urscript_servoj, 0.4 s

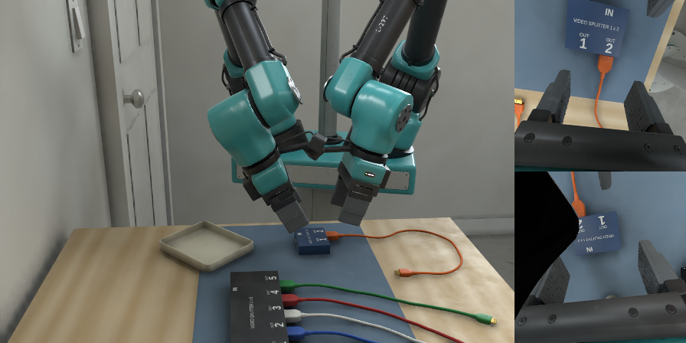R joints -18 49 90 15 46 -97, 627 -2 75, -13 48 -87, 96 26 1, 83. L joints -16 39 113 -10 25 -50, 581 88 67, 8 -29 -95, -96 -26 0, 65. Camera 1517 126 483, -92 -20 -35, -21 98 -1
servoj([-0.3058, 0.8604, 1.5718, 0.2583, 0.8027, -1.7000]) # right
rq_move(30) # right
servoj([-0.2774, 0.6876, 1.9688, -0.1804, 0.4344, -0.8779]) # left
rq_move(78) # left

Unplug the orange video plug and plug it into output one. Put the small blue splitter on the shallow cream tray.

servoj([-0.3233, 0.9146, 1.6042, 0.2863, 0.7138, -1.7122]) # right
servoj([-0.2796, 0.7533, 1.9956, -0.2749, 0.3610, -0.7841]) # left
rq_move(159) # left
